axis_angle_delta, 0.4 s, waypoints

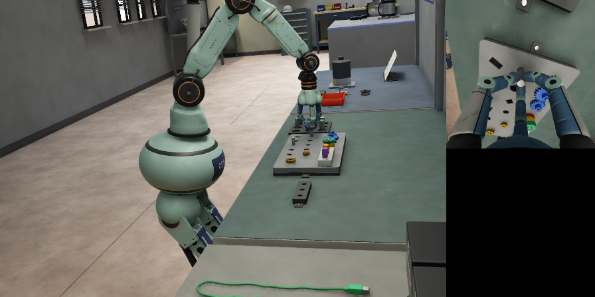R 407 152 52, -1 0 -100, 97 -23 -1, 10, tips 0 -12 146, 12 7 147, -11 7 146. Base. Camera 627 -1763 572, -28 92 -29, 96 26 -11

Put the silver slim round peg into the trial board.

position: 0.0 -0.1 -1.0; gripper: 0.0; thumb: 0.0 0.8 -0.4; index: -1.1 -0.7 -0.6; middle: 1.0 -0.5 -0.6
base: 0.0 0.0 0.0
